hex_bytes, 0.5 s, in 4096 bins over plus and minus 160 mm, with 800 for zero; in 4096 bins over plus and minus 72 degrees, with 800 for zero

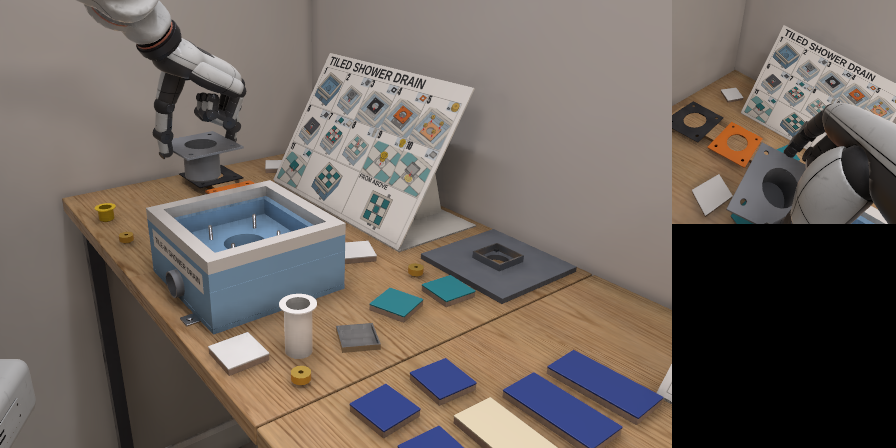R -224 311 1034, -13 98 18, 78 -1 63, 68, tips 21 5 177, 21 125 178, 9 64 89, -15 61 79, -31 59 72. Base. Camera 492, 0 41 91, 100 -1 0

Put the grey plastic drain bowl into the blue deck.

29C7195D57F580383C9CE800800800800800800800800800800800800800800800800800800
